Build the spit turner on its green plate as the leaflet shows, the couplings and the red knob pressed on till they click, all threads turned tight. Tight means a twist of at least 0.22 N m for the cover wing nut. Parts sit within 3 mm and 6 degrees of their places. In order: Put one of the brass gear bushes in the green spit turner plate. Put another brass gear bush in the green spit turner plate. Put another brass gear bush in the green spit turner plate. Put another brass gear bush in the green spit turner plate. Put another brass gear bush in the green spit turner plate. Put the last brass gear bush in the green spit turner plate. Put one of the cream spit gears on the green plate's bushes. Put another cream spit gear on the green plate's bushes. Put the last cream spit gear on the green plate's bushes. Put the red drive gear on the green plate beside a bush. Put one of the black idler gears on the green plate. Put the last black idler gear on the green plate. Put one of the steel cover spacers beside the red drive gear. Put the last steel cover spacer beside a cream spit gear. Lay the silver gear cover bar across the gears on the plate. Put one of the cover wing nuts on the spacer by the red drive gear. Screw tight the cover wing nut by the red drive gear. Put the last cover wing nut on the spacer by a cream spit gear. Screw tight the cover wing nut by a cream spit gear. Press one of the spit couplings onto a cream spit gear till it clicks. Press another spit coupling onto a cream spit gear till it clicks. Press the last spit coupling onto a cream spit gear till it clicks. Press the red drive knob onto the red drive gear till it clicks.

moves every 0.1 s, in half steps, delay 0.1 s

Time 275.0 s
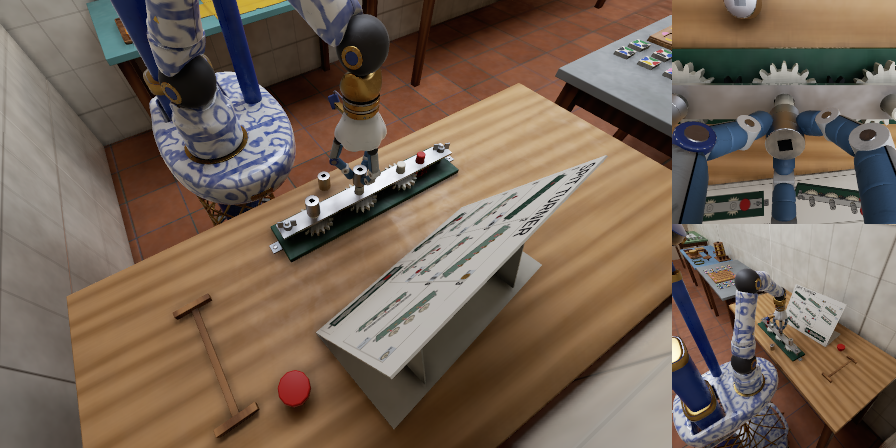C555 R509622361500600500600500501021t500482646i516510646m484509646e449516393

R500510500m530483478
R500510500
R500510500
R500508500
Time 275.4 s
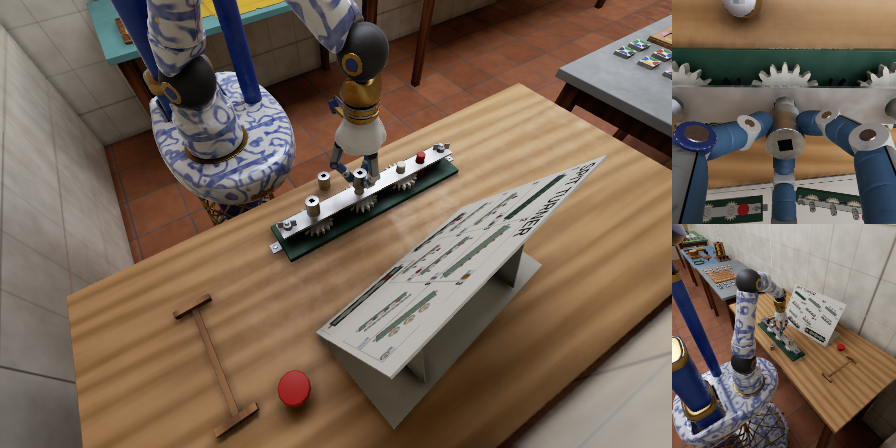C555 R509624361500600500600500502021t500482646i516510646m484509646e450516392

R500510500
R500512500
R500514500
R500514500
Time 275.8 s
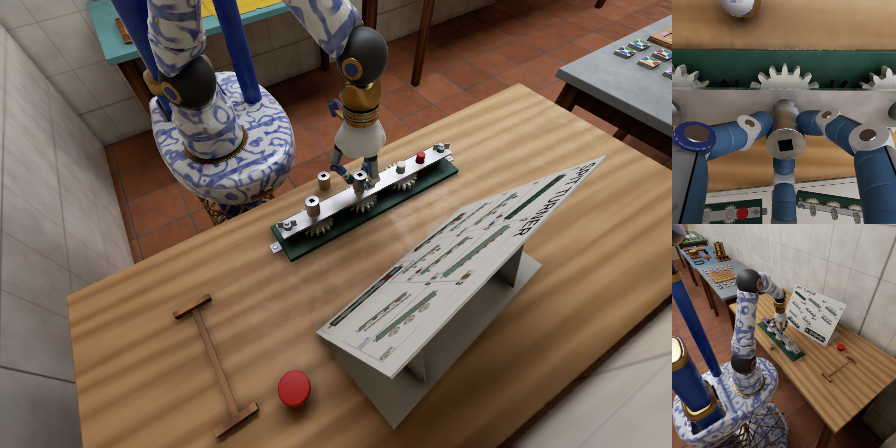C555 R509626361500600500600500502021t500482646i516510646m484509646e451517392

R500516500
R500520500
R500522500
R500524500
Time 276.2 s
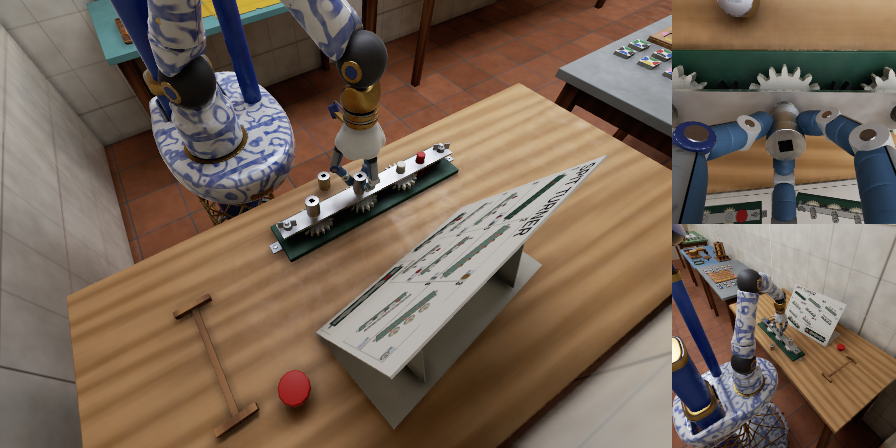C555 R509627361500600500600500502021t500482646i516510646m484509646e452517392

R498522499
R500524500
R500524500
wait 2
R500512500t500513494i484490491m516491491
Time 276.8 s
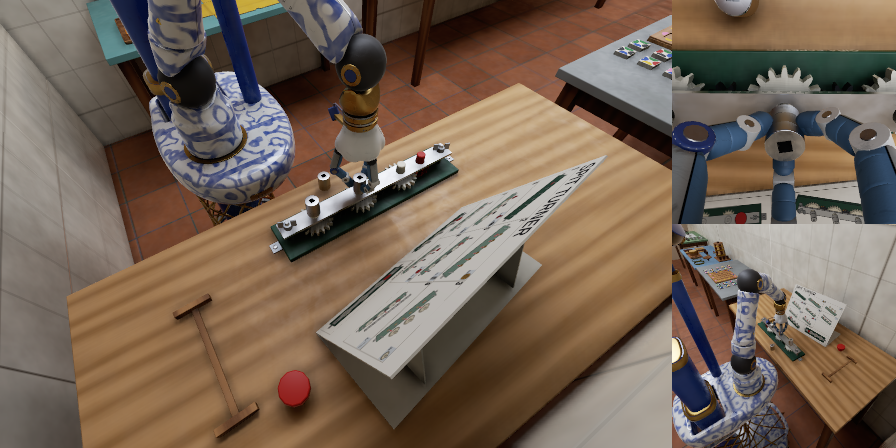C555 R510628361500600499600500502020t500482646i516509645m484509646e452517391

R500502500t500501500i499500500m501500500
R500500500t500499500i501500500m499500500
Rt500499500i501500500m499500500
Rt500498499i501500499m499500499
R500498500i501501500m499501500
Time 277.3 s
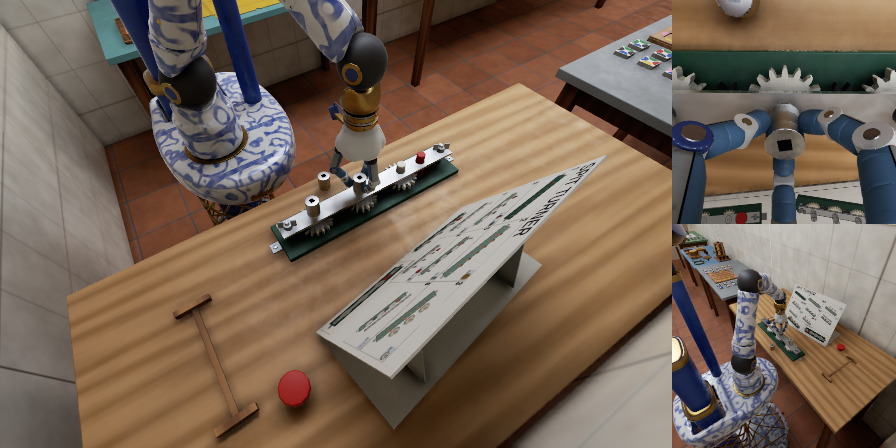C555 R509628361500600500600500502026t500479646i518511646m482510646e452517391

R500486500t500491500i508504500m492505500
R497470501t500489500i511506500m489507500
R485458510500504500500t500491501i508505501m492505501
R471456522500508500500
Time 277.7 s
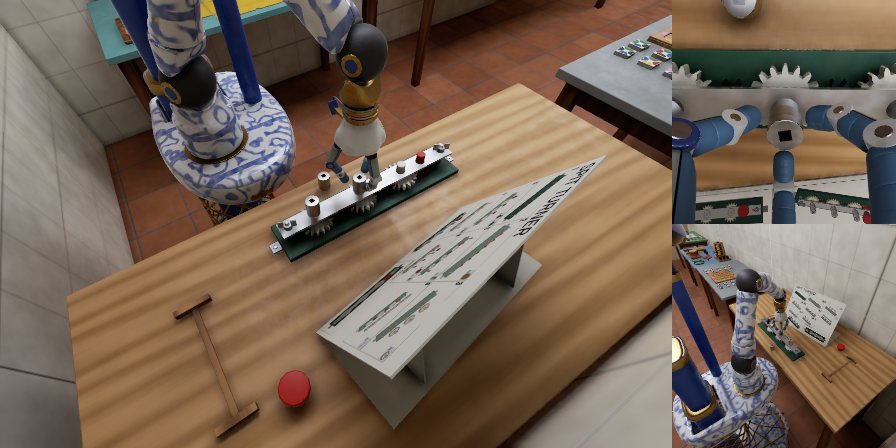C555 R509623361500600500600500501044t500470646i526515646m474515646e450516392

R446472542500512500500m499501500
R425494554500518500500
R425522554502520501500
R440546544502518501500
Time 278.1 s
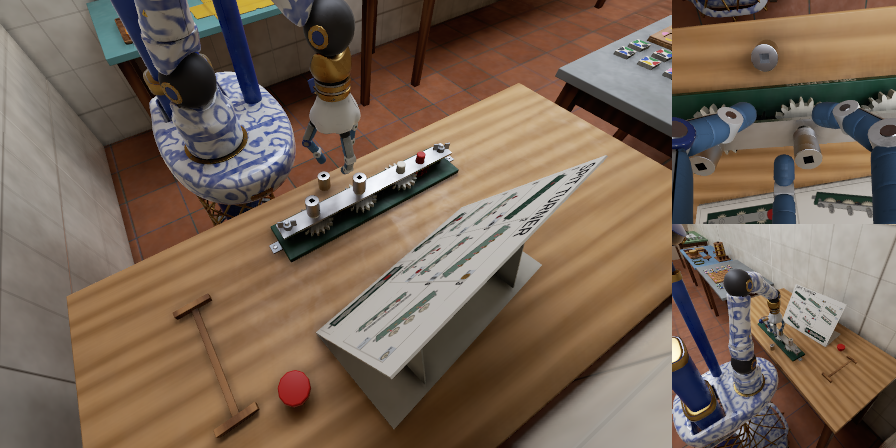C555 R496619371501600499600499490049t500468647i528517647m472516646e437512399

R463558527502514501500
R482556515502510501500
R492544507501506503500
R497528501500504500500
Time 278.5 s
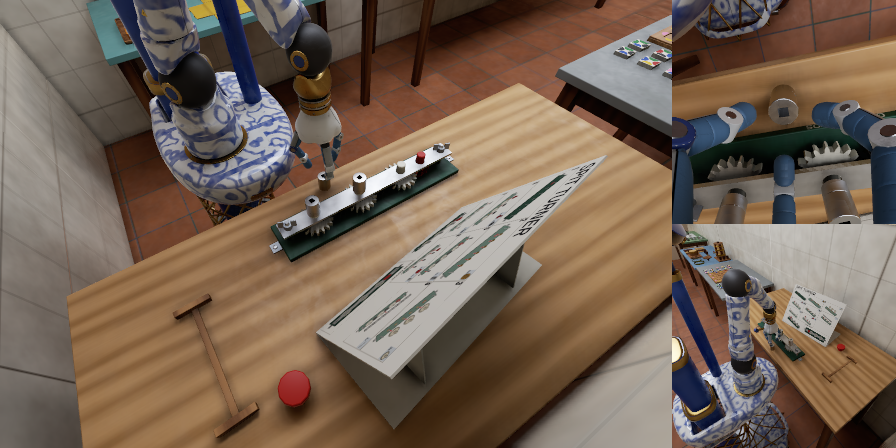C555 R490631376500600500598500481049t500468647i528517647m472516646e436512400

R500514500
R500504500500500500500
R500500500
hold
